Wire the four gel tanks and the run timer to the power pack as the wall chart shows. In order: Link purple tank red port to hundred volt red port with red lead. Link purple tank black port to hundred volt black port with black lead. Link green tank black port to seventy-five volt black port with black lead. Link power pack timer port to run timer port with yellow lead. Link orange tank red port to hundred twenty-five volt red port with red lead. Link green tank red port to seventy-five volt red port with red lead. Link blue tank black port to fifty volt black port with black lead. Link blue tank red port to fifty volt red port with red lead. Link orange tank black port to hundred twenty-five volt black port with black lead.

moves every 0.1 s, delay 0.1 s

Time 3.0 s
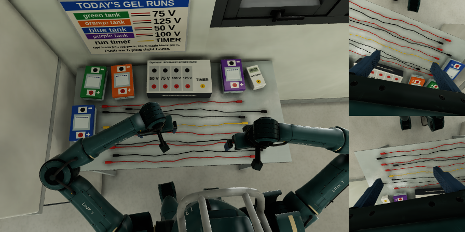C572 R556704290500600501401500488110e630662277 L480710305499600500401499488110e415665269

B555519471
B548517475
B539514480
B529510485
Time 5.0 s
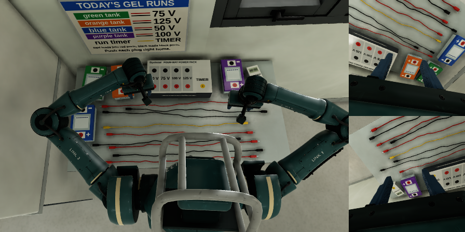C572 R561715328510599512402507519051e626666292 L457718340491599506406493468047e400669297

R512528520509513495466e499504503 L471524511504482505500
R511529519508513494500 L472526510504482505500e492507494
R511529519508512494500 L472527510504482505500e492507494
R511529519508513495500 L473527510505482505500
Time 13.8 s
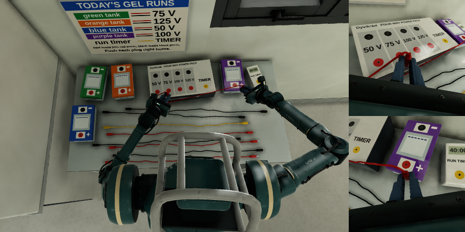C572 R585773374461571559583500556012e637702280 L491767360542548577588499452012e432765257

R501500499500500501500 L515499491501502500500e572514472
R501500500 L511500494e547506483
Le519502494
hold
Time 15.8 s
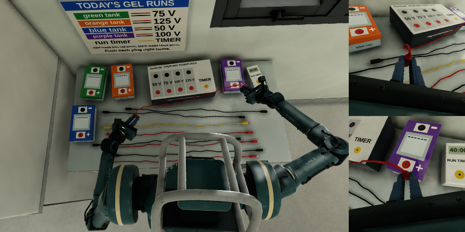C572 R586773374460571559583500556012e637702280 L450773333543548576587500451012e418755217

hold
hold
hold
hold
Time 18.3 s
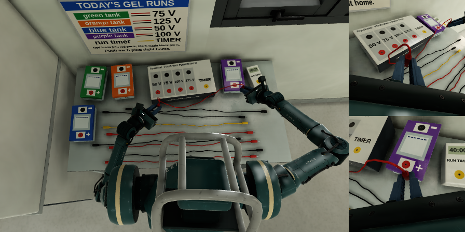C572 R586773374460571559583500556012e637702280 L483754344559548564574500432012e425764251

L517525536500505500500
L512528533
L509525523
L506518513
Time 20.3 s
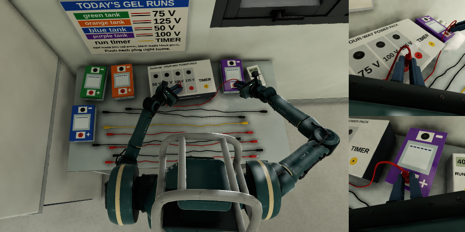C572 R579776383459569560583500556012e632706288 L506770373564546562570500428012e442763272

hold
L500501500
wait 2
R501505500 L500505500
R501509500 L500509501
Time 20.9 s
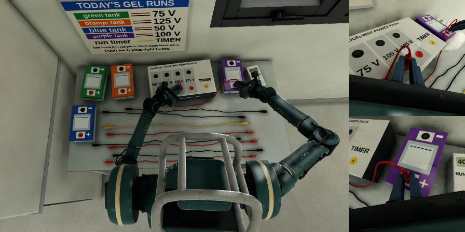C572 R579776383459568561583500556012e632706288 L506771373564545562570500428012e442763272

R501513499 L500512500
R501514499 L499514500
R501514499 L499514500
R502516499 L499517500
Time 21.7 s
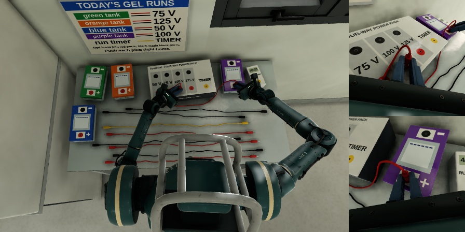C572 R579779383458567562583500556012e631708289 L506774373564544563570501428012e442764271

R501497499 L500498500e504500502
hold
L499497500
hold
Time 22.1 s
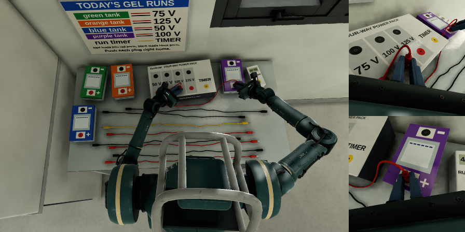C572 R579779383459569560583500556012e631708289 L506774373564546562570500428012e443764271

R500497499500500500510 L500497500500500500510
R500497499500500500509 L500497500501500500509
hold
R500500500
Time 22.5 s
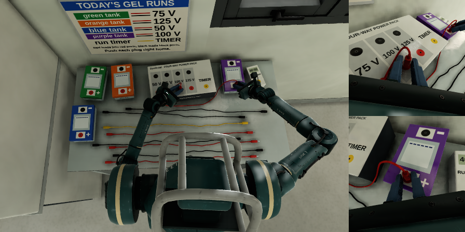C572 R579778383459569560583500556021e631707289 L506773374564546562570501428021e443764272

R501499500 L499500499
R504492494 L494494494499501502500
R507484489 L489486489498502505500
R510479486 L485482486496504511500
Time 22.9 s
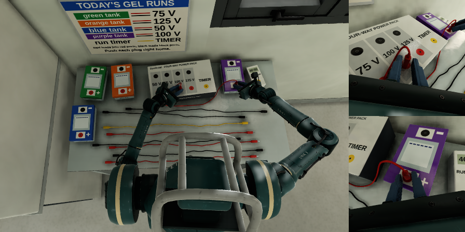C572 R580776381459569560583500556021e634705286 L505771372563548561569501428021e441763271

R510478485499499498500 L484482485495505515500
R511480484497497494500 L484483485494506517500
R511480484495495491500 L484483485494506518500
R512481484493494488500 L483483485494506518500
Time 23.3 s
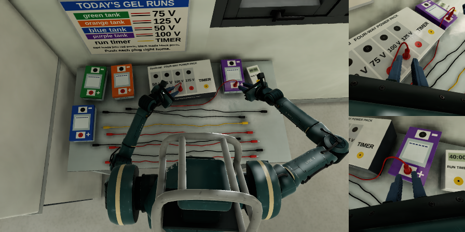C572 R585767374462573557581497558021e638700279 L498764366555564553562510423021e434759278

R512482484491493486500 L483484485494506517500e490485521
R513483484491492485500 L482484486494507517500e492484521
R514483485491492485500 L482485485494507517500e490482522
R516482485491492485500 L479485485494506518500e481475524
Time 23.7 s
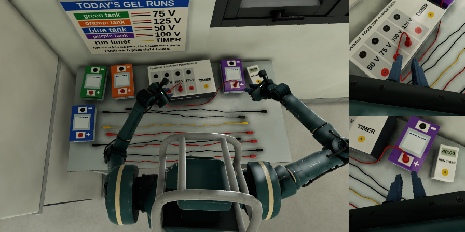C572 R590760368473585544573489567021e639696277 L490757359541580543551519416021e429753286

R516482485491492484500 L478487486494506518500e474469524
R517482485492492484500 L475489488494506517500e471465522
R518483486491492485500e499489503 L473493488493506517500e472464518
R520483486491493485500 L472497490493506517500e474465514
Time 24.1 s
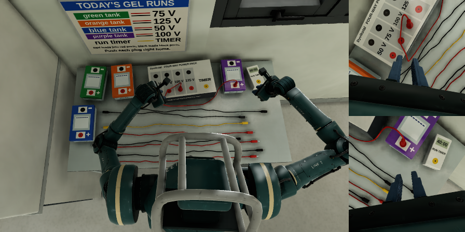C572 R597752361489594531562482577021e639692278 L481753354522592533539523411021e418739295

R521485487491493485500 L471501492494506517500e477466510
R523489486491492485500 L471507494494506517500e480469508
R524493486491492485500 L471510496494506517500e483470507
R522504488492492484500 L472513498494506517500e487472507
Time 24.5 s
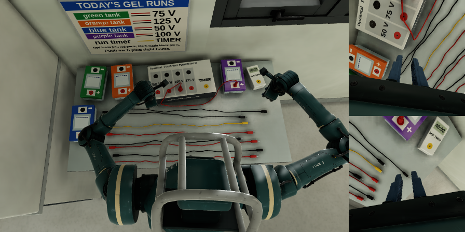C572 R607746355507598519549480585021e639689278 L468754350500597524525523406021e409726299

R518514490492492484500 L474514499494506518500e492474508
R514522493491492485500 L475516500494506518500e495476508
R510525495491493485500 L476516501494506517500e498477509
R507526496491492485500 L476516502494506517500e501480509
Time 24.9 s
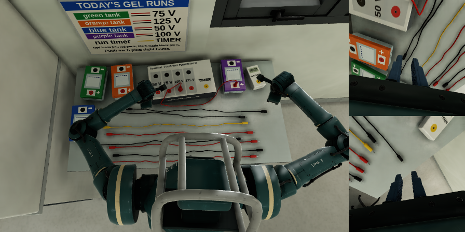C572 R614752351527596509534482592021e636690283 L457761350477596517511520403021e406715302

R506526497492492485500 L476517502494506517500e504485509
R505525498492492484500 L478518502495506517500e508487510
R504525499492492484500 L479518502495506517500e510492510
R504525499492492485500 L479517503494506517500e512495510
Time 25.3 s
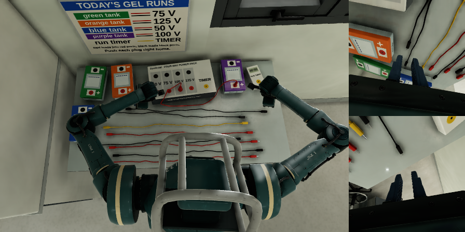C572 R616763350548588502520488597021e631693292 L447768351455588512498513401021e409710306

R504526499492492485500 L480519503494506517500e515497511
R503526499492493485500 L481521503495506517500e516500510
R502527499492493487500 L483523503495505515500
R502525499495495491500 L488522502497503510500
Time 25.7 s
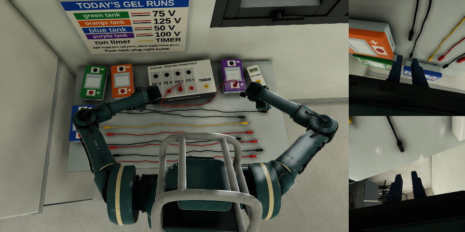C572 R618774350566575498507497600021e623698301 L439777352435575510487503401021e415710310

R501520499497497495500 L494519501499502505500
R500511500 L498511500
R500504500500500500500
hold
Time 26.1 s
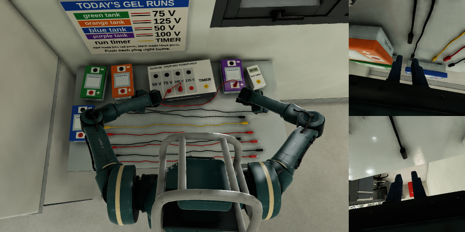C572 R618781350571571497503500600021e621702303 L436783353430571511485500401021e417713310

hold
R504510500 L495510502500501500500
R509520500 L490520503
R508529500 L491529502499501500500
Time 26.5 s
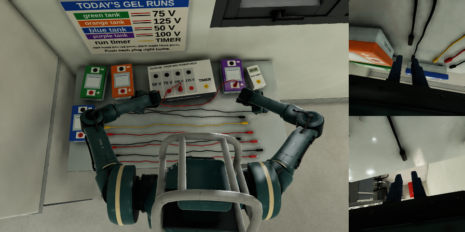C572 R620785350570571497504500600021e620703303 L434787353430571511484500401021e417714309

R504531501 L496531501
R502526500 L499525500500501500500
R500517500 L499516500
R500507499 L500507500
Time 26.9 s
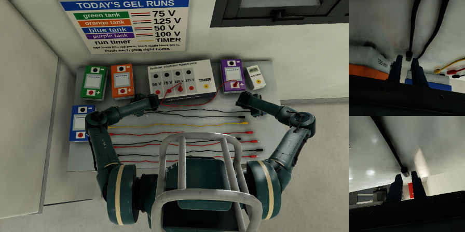C572 R621796350571571497504500600021e617709305 L433797354430571511483499401021e420719309

hold
R500500500
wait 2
R499501500 L500501500
R498502500500500500479 L500502500500500500479
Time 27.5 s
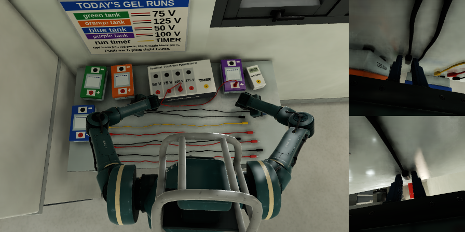C572 R621796350570571497504500600021e617709305 L433798354430571512483499401021e420719309

hold
hold
hold
R499499499 L501500499500500499500
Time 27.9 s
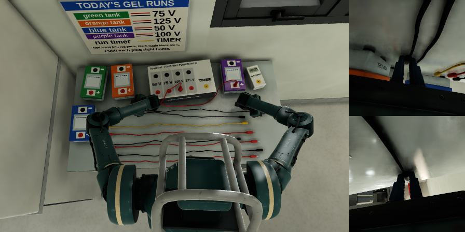C572 R621796350571571498504500600012e616710305 L433798354430571512483500401012e420720309

R494492498501501501500 L506493497501499498500
R488483497503503503500 L512484496502498495500
R484476496506506506500 L515476495504495490500
R484475496508508508500 L516474494505492486500
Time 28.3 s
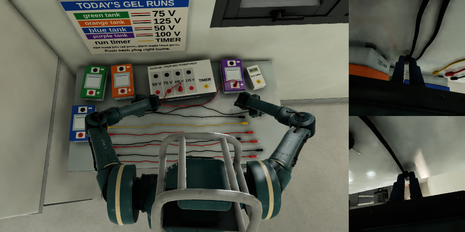C572 R617792349568573498506497600012e619706303 L437794353434574512485503401012e417717308

R484475496510510510500 L517475495506491484500
R484476496511511511500 L517476495506491484500
R484476497511511511500 L517476495506491484500
R483476497510510511500 L517476496506492484500
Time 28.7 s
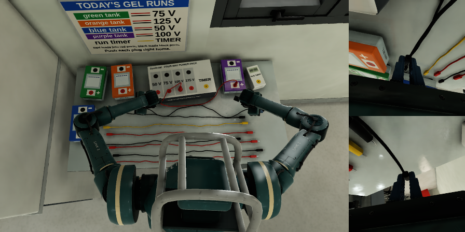C572 R610782347557582501522484596012e626701298 L444783350451586512500513401012e409712305

R483476498510510511500 L517477496506492484500
R484476499511511511500 L517477496505491484500
R484477501511511511500 L517477497505491484500
R483477502510511511500 L518477498506491483500
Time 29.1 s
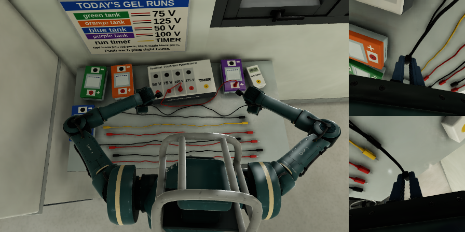C572 R603771347543590507539475588012e631697292 L451773348471595514516519403012e403709301

R483477504510511510500 L518478499507492483500
R483478506511510510500 L519478500506492484500
R484480510511510511500 L520479501506491484500
R484481513511510511500 L520479502506491484500
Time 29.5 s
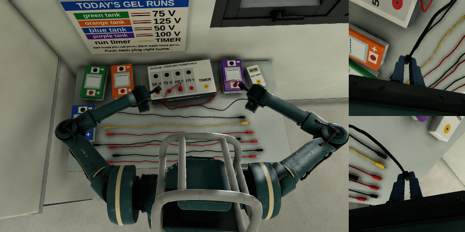C572 R595761349529594517558469575012e633695289 L460762348494598521535522409012e399708297

R485483517510511511500e500493501 L520480504506492484500
R485485520511511511500 L521481507506492484500
R487488523511510511500 L522482509506491484500
R488491525511510511500 L522483510506491483500
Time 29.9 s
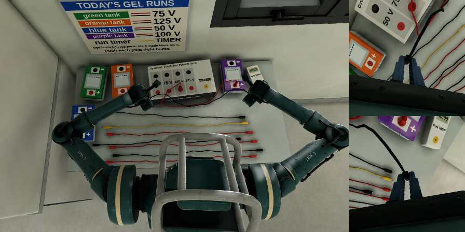C572 R590755356519595527572469562012e633693289 L468755350511595529549520415012e397709295

R490494526511510511500 L522485512506492483500
R490495527511510511500 L521487514507491484500
R491496527511510511500 L522489516507491484500
R492497528511510511500 L522490518507492484500
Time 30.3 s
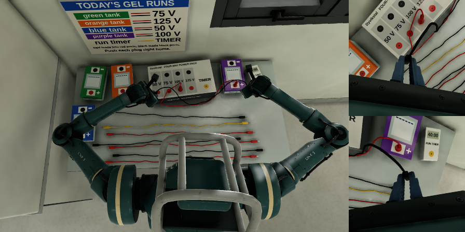C572 R585752368507591541586474543012e632695291 L478748356531586541565512425012e397712295

R493499528511511511500 L521492519506492484500
R493500528511511511500 L521494520506492484500
R493502529512510511500 L521497521505493486500
R494503529512510511500 L520499523504494490500
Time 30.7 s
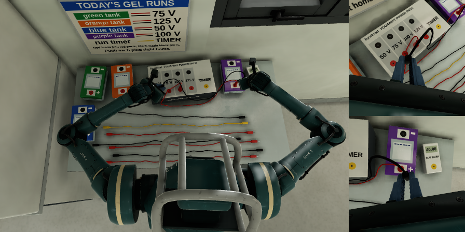C572 R582752380500584554595483526012e630698293 L487746364544574551575502434012e400717296

R494504529511511511500 L519503524503497495500e517506512
R494506530511511511500 L517509525501499498500e519504514
R494513533511510510500 L513518528e520506513
R494521536509509509500 L510528531e522510512
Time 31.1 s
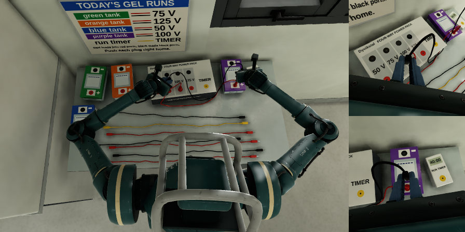C572 R580754392497576565599494510012e626703297 L494748374546571554577500436012e408719302

R495531533506505505500 L506536531
R497538527 L502540529
R499534517501500500500 L499533522
R499523508 L499522513
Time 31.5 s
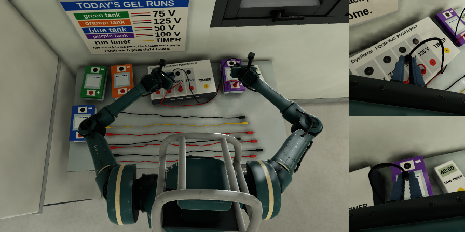C572 R578767405497571571600500504012e618711304 L496763386546571554577500436012e417724305

R500511502 L499510506
R500504500
hold
hold
